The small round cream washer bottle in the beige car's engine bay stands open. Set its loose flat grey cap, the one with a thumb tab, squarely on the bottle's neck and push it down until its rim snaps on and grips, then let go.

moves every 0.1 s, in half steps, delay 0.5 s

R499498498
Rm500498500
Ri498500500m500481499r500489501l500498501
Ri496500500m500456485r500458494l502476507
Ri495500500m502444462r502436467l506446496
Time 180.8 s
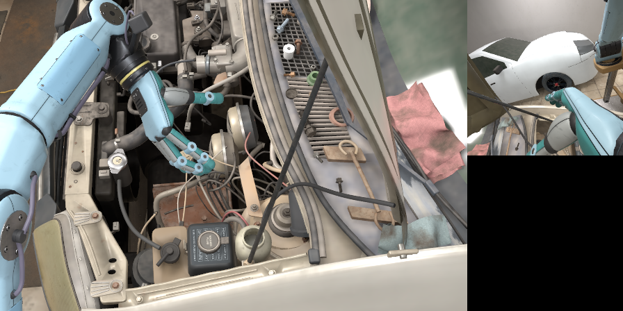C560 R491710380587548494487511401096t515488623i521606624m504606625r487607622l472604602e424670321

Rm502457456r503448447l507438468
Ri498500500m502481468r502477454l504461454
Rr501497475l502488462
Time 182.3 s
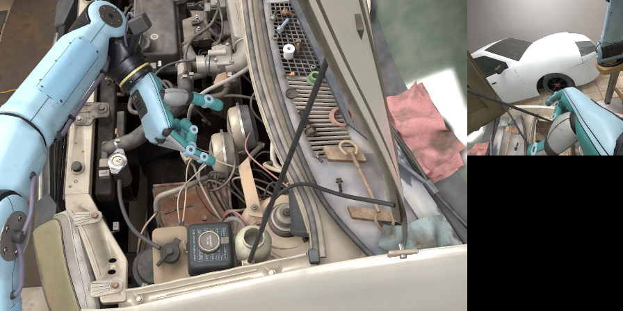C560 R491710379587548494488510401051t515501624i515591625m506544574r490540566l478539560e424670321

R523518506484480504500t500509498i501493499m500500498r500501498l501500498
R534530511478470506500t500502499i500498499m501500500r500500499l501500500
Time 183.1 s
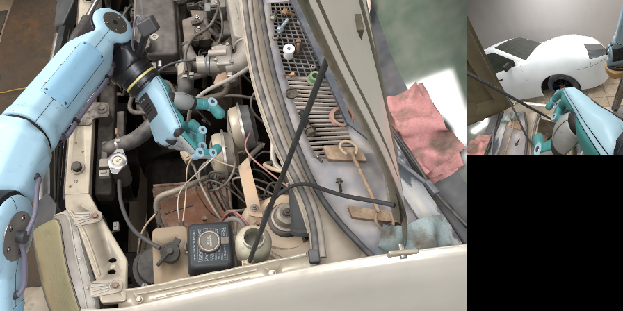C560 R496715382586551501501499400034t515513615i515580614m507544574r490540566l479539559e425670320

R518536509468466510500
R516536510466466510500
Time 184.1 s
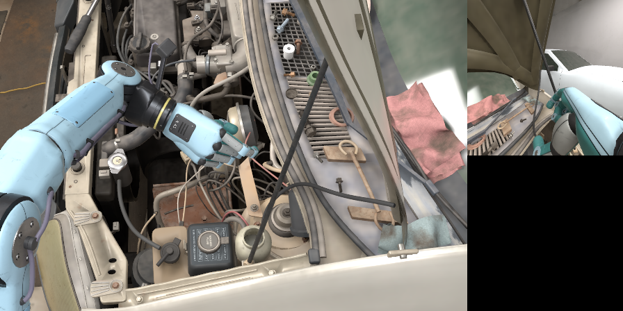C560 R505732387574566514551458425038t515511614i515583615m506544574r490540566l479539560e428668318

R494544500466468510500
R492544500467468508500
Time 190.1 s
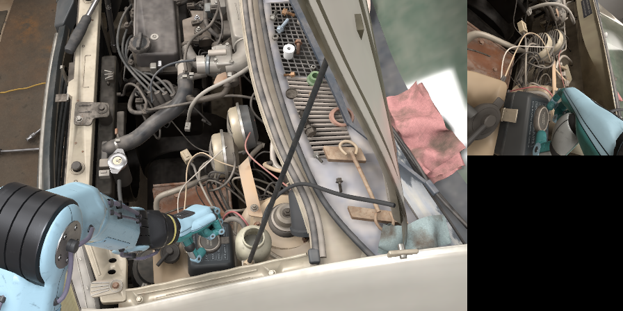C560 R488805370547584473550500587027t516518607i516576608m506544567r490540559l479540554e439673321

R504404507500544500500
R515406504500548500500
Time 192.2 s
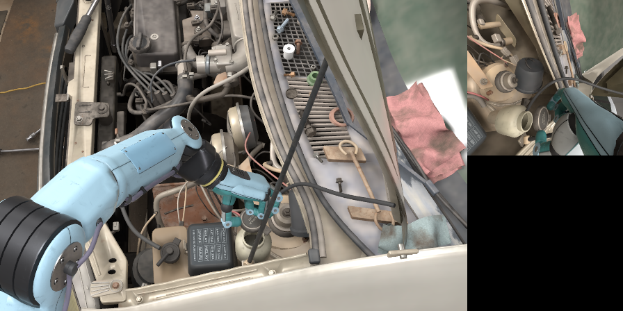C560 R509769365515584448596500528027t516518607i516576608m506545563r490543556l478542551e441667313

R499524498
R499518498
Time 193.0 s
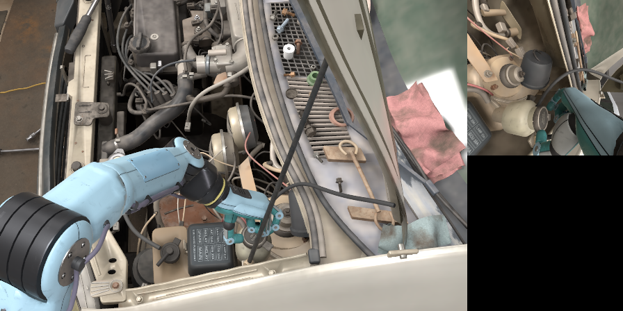C560 R509779361516584448596499528019t515521606i518566604m506545563r490543556l478542551e443670315

hold
R502510499
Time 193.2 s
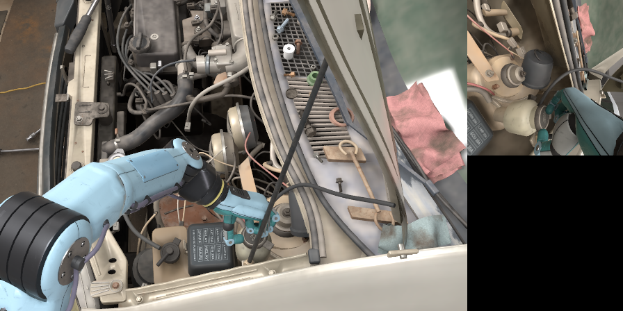C560 R509780361516584448596499528018t515521606i518565603m506545563r490543556l478542551e443670316

R501504498t503508497i500498501m500500502r500499502l500499501
R501498498t502503498i499503503m500499507r500498507l501499503
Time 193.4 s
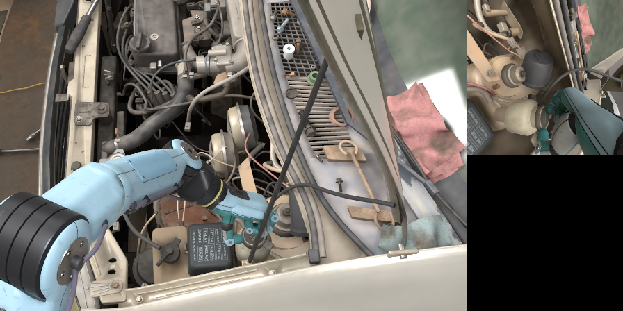C560 R508780361516584448596499528017t515523607i518565604m506545563r490543556l478542551e443670316

R502492499t503499499i499507504m500500508r500498506l501498507
R502484499i498508504m500500506l501499505e495496497
R501474502t502500499m500500505r500500502e491492494
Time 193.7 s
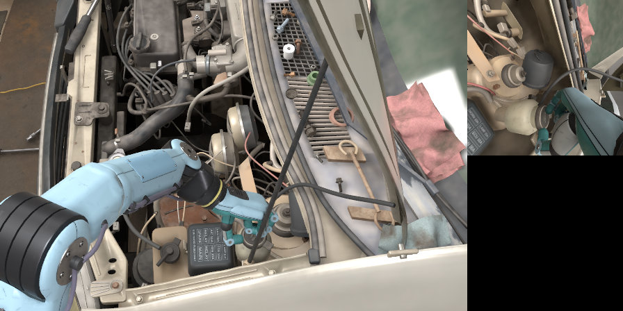C560 R508780361516584448596499528017t514523607i518565604m506545563r490543556l478542551e443670316

R494464507t500497499i499507501r500500502l500500502
R486456513t499494500i499507500r500500502
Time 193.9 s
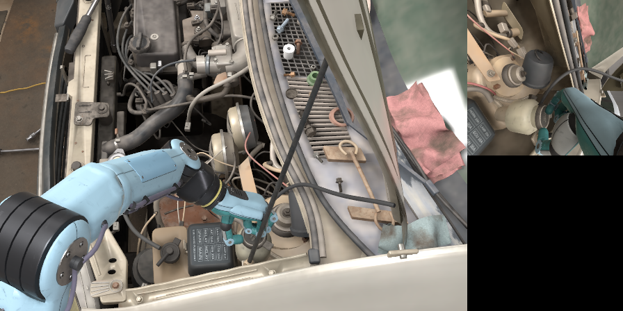C560 R508780361516584448596499528015t515524607i518564604m506545564r490542557l478541551e442670315

R470448521500496500500t498490504i499508503m500500501r500500502l500500502
R455440529502492501500t498491507i499508507r500500502
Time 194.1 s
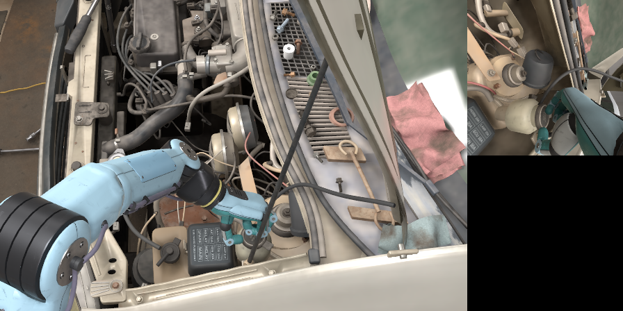C560 R508779361516584448596499528018t516523607i518567606m506544570r490540562l479540556e442669315

R437436535505482503500i499505506
R426440538509476505500
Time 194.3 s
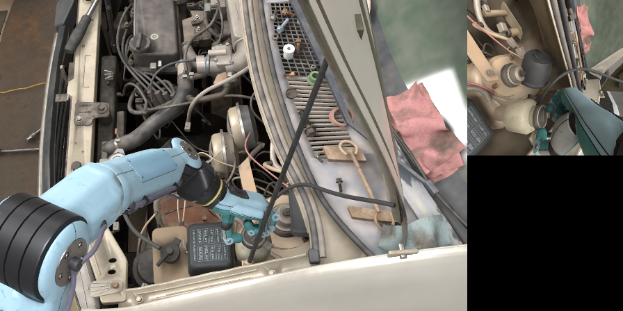C560 R508777361516584448596499528020t517523606i517572608m506544573r490540563l479540557e441668314

R423448533509476505500t500499501
R430460529508480502500
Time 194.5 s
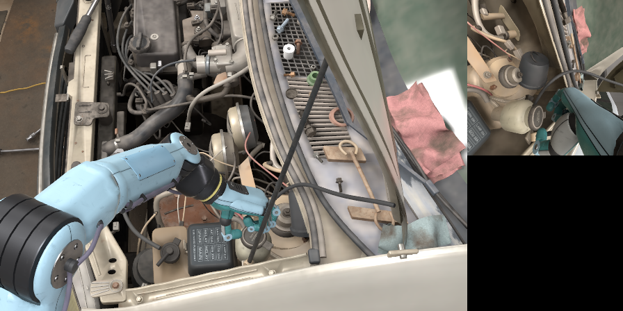C560 R507774362516584448596499528026t517519606i516576608m506544574r490540564l479539558e440667313

R454476519504488501500
R477488508502494501500
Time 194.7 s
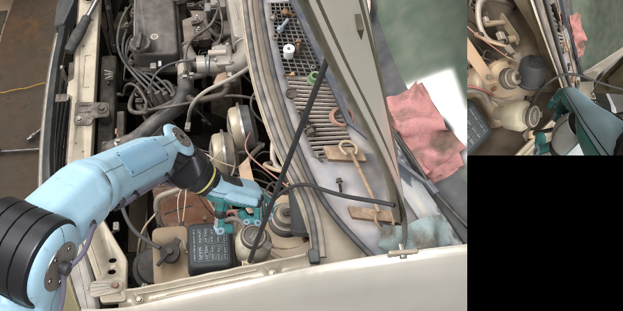C560 R503769365517584449595499531035t515513611i515582613m506544574r490540565l478540559e438664310

hold
hold
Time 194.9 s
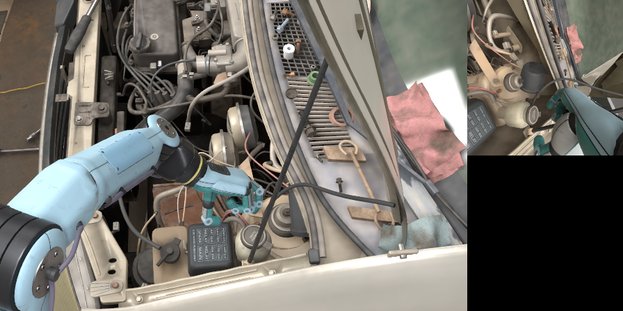C560 R497764369519586453593500538037t515511613i515583614m506544574r490540566l478540559e435661306

hold
hold
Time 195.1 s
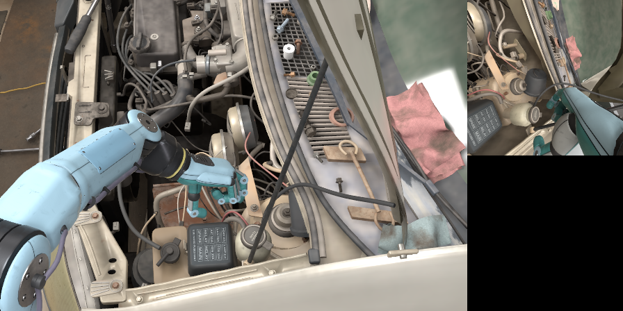C560 R491761371522587456590499543037t515511613i515583614m506544574r490540566l478540559e433660304

hold
hold
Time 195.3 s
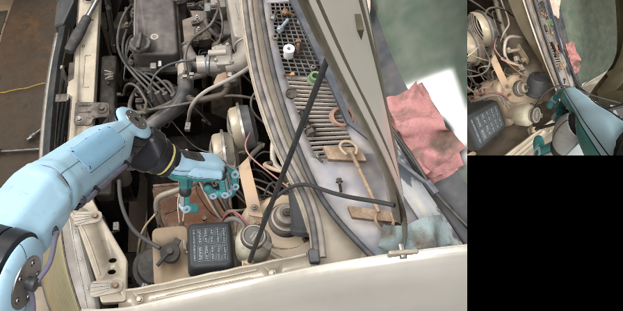C560 R490760372522587456590499544037t515511613i515583614m506544574r490540566l478540559e433659304

hold
hold
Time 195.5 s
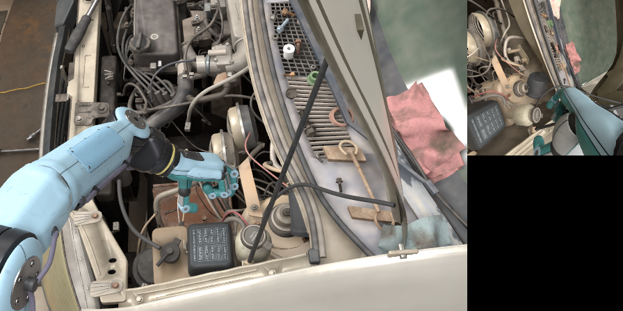C560 R490760372522587456590499544037t515511613i515583614m506544574r490540566l478540559e433659304

hold
hold
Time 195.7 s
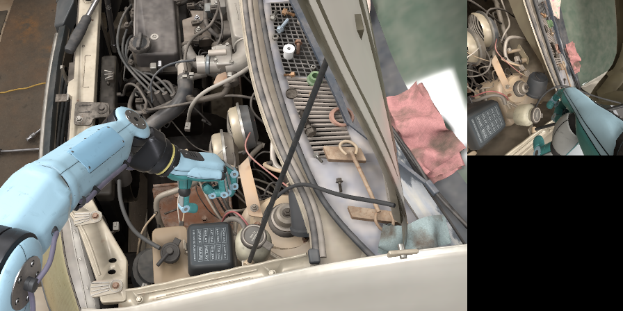C560 R490760372522587456590500544037t515511613i515583614m506544574r490540566l478540559e433659304

hold
hold
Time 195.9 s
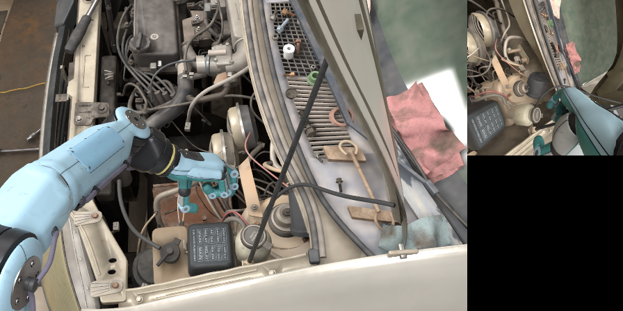C560 R490760372522587456590500544037t515511613i515583614m506544574r490540566l478540559e433659304

hold
hold
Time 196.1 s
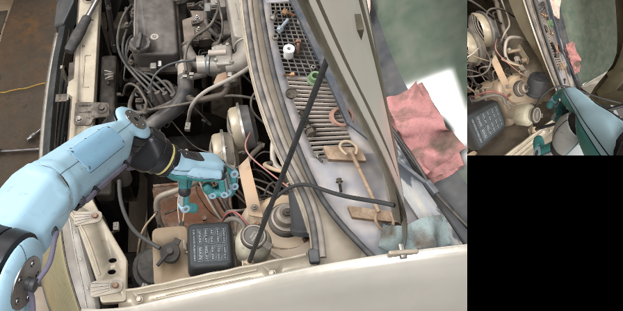C560 R490760372522587456590500544037t515511613i515583614m506544574r490540566l478540559e433659304

done
